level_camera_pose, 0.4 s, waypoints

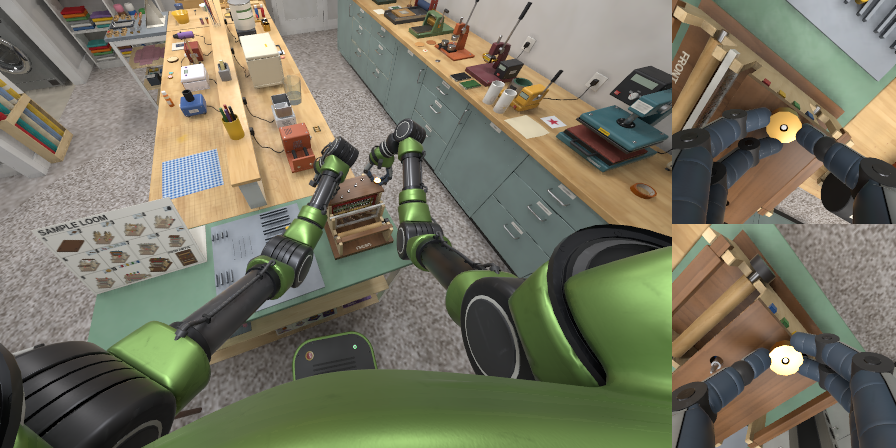R 165 679 620, 1 100 -1, 96 -2 -27, 16, tips 0 -18 143, 12 14 145, -12 16 146. L -35 677 556, 1 100 -1, -78 2 63, 14, tips 0 18 144, 12 -18 146, -12 -7 144. Base. Camera 899, 0 85 52, 100 0 0
R541670405501600499596498473016t500500500i500500500m500500500 L491669389501600499422502563014t500500500i500500500m500500500 B500500500

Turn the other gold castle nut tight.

R541669405500600500544500410001t500512496i500490497m500490496 L491669389500600500497500600000t500495499i500506498m500499501
